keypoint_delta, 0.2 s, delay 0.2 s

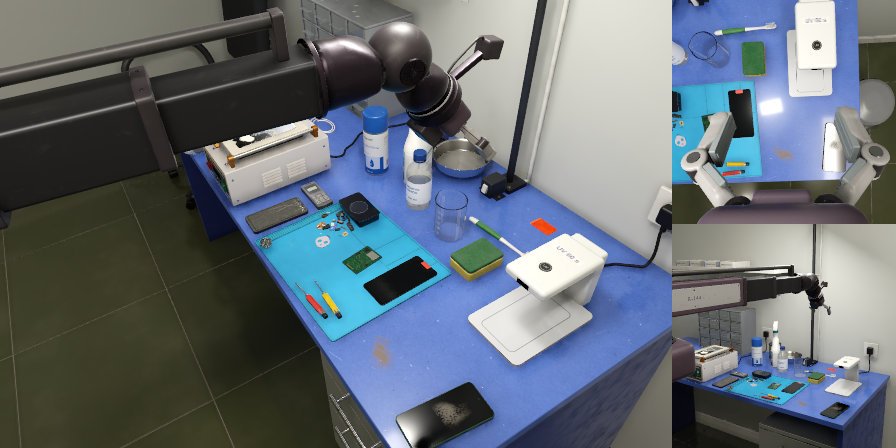R 154 384 593, 53 79 30, 50 0 -87, 70. Camera 791, -5 66 75, 100 8 0

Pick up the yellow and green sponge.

R515499591501497502502498502
